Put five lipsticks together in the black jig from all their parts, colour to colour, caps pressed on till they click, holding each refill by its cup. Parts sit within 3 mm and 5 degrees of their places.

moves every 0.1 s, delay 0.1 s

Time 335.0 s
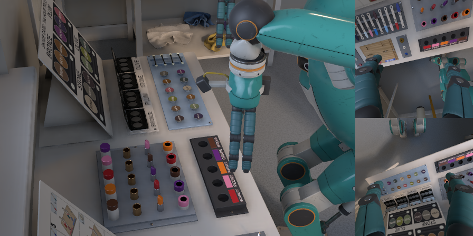C536 R530632533499600500491500400126t500425646i512574647m488574647e531587606 L529635425501600500509500600126t500575645i512426647m488426647e600586405

hold
B498500506
B494499520
B490497533
B489497535
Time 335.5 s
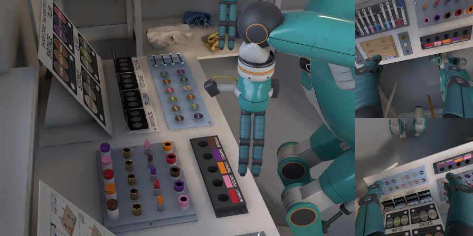C536 R532632529499600500495500400126t500425646i512574647m488574647e530587604 L535635421501600500505500600126t500575645i512426647m488426647e604586405

B493498524
hold
hold
hold
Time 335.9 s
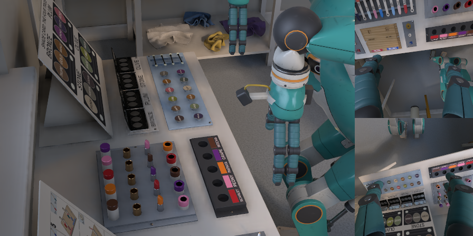C536 R535632524499600500501500400126t500425646i512574647m488574647e529587597 L544635417501600500499500600126t500575645i512426647m488426647e617586405

hold
hold
hold
hold
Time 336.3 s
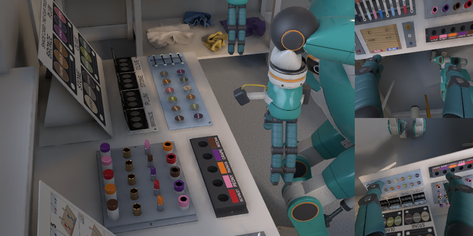C536 R535632525499600500500500400126t500425646i512574647m488574647e528587597 L544635417501600500500500600126t500575645i512426647m488426647e617586405

R499500503 L494503507500494500500t500492500i500508500m500508500
R499500507 L487506514500489500500t500488500i500512500m500512500
R498500509 L483508519499487500500t500489500i500511500m500511500
R498500509 L481510521499485499500t500492500i500511500m500511500
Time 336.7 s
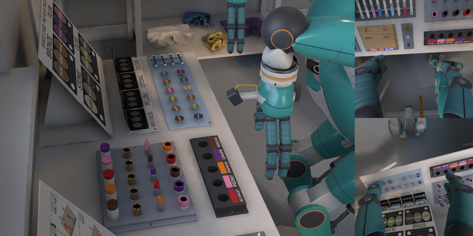C536 R535632527499600500500500400126t500425646i512574647m488574647e529587599 L540637421501600500489500599113t500565646i512436647m488436647e613586404

R498500509 L480510522500484499500t500493500i500511500m500511500
R498500510 L480510521500484500500t500494500i500511500m500511500
R498500511 L480511521500484500500t500494500i500511500m500511500
R498500511 L480512522500483500500t500494500i500511500m500511500
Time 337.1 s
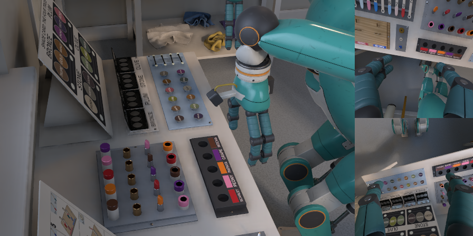C536 R534632530499600500500500400126t500425646i512574647m488574647e529588603 L533641429502600499468502595093t500558646i512447647m488447647e600591401

R498500510 L480512522500482500500t500493500i500511500m500511500
R498500510 L481512521499482500500t500492500i500511500m500511500
R498500511 L481512521499482500500t500491500i500511500m500511500
R498500511 L481512521500482500500t500491500i500505500m500505500
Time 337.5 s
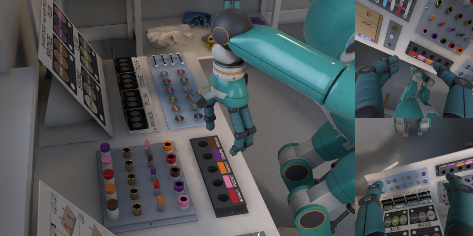C536 R533632536499600500500500400126t500425646i512574647m488574647e529589608 L523647440503600498441503581069t500548646i512462647m488462647e584602399

R498500511 L481513521500483500500t500491500i500504500m500504500e468519507
R498500510 L481515520499483499500t500490500
R498500510 L482516520499483499500t500497499i500505499m500505499
R498500510 L482516520500484500500t500487497i500513497m500513497
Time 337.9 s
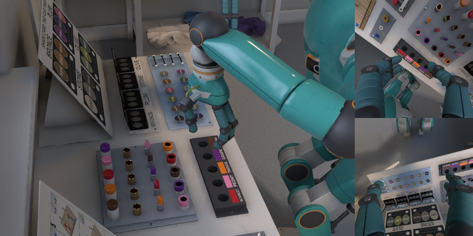C536 R532632540499600500500500400126t500425646i512574647m488574647e530590612 L516652448504600498424504565054t500538646i512467647m488467647e568612402

R498500510 L483517519500485500500t500496499i500503499m500503499
R498500509 L483519519499485500500i500496501m500496501e478510512
R498500509e503499509 L484520517499486500500t500503501e481505510
R499500508 L486520516500488500500e486506509
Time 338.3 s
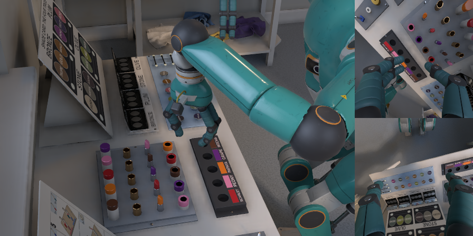C536 R531632544499600500500500400126t500425646i512574647m488574647e531591616 L508660457505600498411505545042t500531645i512472646m488472646e558619408

R500500504 L489517512500492500500
L493514508
L496507503500500501500
hold
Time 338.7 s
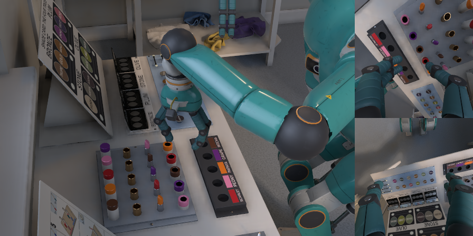C536 R531632546499600500500500400126t500425646i512574647m488574647e532590619 L503668463506600498406506534048t500533645i512468647m488468647e552622411

hold
L496509498
L491519497
L489526497
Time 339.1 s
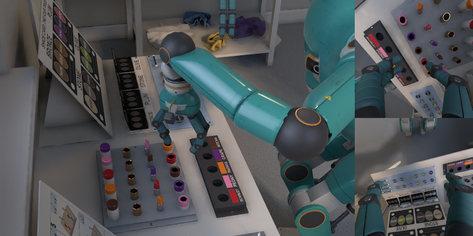C536 R531632546499600500500500400126t500425646i512574647m488574647e532590619 L503670463505600498406505534048t500533645i512468647m488468647e552623412

L490529497
L494526498
L497519499500499500500
L499511500
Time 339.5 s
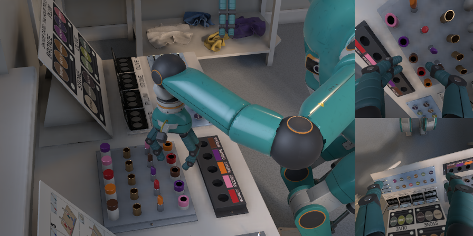C536 R531632546499600500500500400126t500425646i512574647m488574647e532590619 L499681462505600498406506534048t500533645i512468647m488468647e551628413

L500505500
hold
hold
hold
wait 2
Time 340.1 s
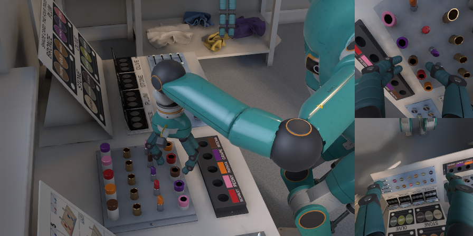C536 R531632546499600500500500400126t500425646i512574647m488574647e532590619 L498685461505600498406506533048t500533645i512468647m488468647e551629413

L501506500t500495500i500505500m500505500
L501511500
L501511500t500495500i500505500m500505500
L500508500t500495500i500505500m500505500
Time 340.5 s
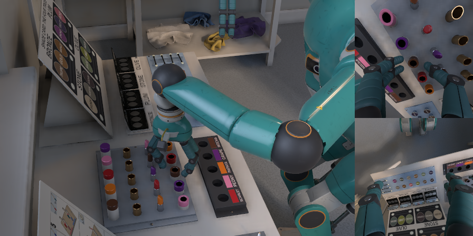C536 R531632546499600500500500400126t500425646i512574647m488574647e532590619 L499688461505600498406506533040t500529645i512472647m488472647e551630413

L500505500t500495500i500505500m500505500
Lt500495500i500505500m500505500
Lt500495500i500505500m500505500
Lt500495500i500505500m500505500
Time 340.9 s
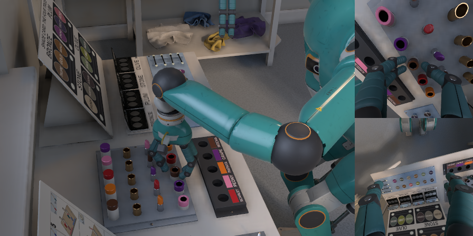C536 R531632546499600500500500400126t500425646i512574647m488574647e532590619 L499689461505600498406506533029t500523645i512478647m488478647e551631412

Lt500495500i500505500m500505500
Lt500495500i500506500m500506500
Lt500496500i500506500m500506500
Lt500501500i500501500m500506500
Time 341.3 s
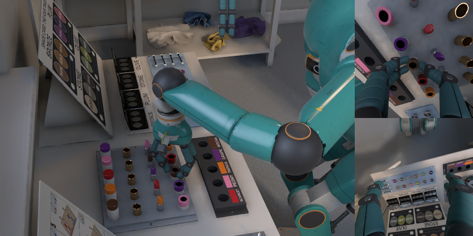C536 R531632546499600500500500400126t500425646i512574647m488574647e532590619 L499689461505600498406506533019t500518645i512483647m488483647e551631412

Lt500497499i500502499m500502499
Lt500493498i500504498m500503498
Lm500502498
L500497500i500504499m500504499
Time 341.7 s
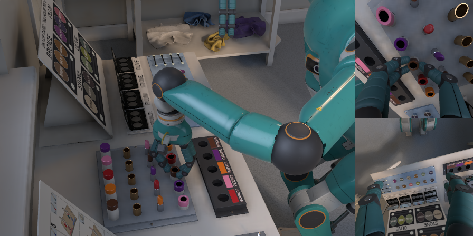C536 R531632546499600500500500400126t500425646i512574647m488574647e532590619 L499689461505600498406506533016t500517646i512484647m488484647e551631412

L501493501i500505499
L504489508m500505499
L509488516m500505498
L515490525
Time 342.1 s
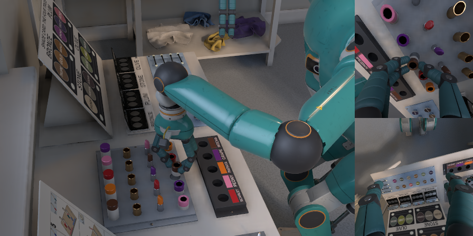C536 R531632546499600500500500400126t500425646i512574647m488574647e532590619 L500686464505600498406506533016t500517646i512484647m488484647e551630413

L520492533t500494498i500505498
L523493537
L523495537
L521499533
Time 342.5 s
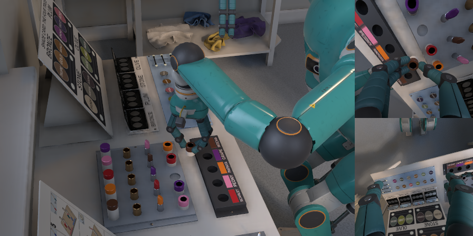C536 R531632546499600500500500400126t500425646i512574647m488574647e532590619 L509682478505600498406505533016t500517646i512484647m488485647e548631416

L517502527
L512504519
L507506512
L503506505
